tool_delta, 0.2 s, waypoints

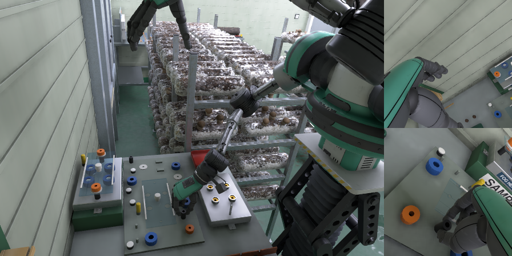R 12 686 636, -1 100 -1, -96 -1 -26, 4, tips 15 32 124, 16 60 126, 6 44 73, -10 40 64, -21 39 58. L -58 115 577, 0 100 0, 98 0 22, 96, tips 15 12 123, 21 -106 124, 4 -106 125, -13 -107 122, -28 -104 102. Base. Camera 720, 3 48 87, 100 -6 0

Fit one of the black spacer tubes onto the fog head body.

R500500495500500492496t501512496i502489496m500500497r500500497l501501497 L500500500 B500500500
